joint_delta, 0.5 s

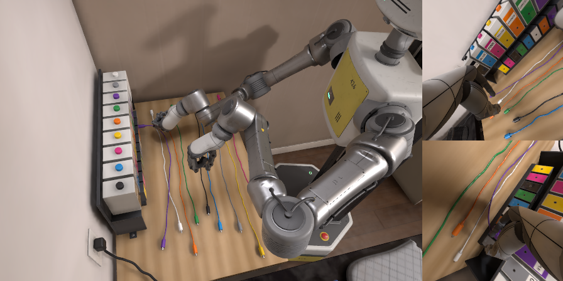R joints 40 13 -40 82 -1 -66 -47, 786 -95 74, 71 -54 -44, 36 82 -44, 11, tips 15 31 134, 17 70 136, 7 47 79, -11 43 71. L joints 71 58 -76 132 47 -105 96, 579 216 197, -7 25 -96, -97 -26 0, 11, tips 15 -31 134, 17 -70 136, 7 -47 81, -11 -43 71. Torso joints 645. Base. Camera 568 691 966, -2 -61 -79, -100 -3 4

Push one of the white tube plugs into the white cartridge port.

R516497513454439486719501t500500500i500499499m500500500r500500500 L500500500500500500500501t500500500i500499500m500501500r500500500 B500500500
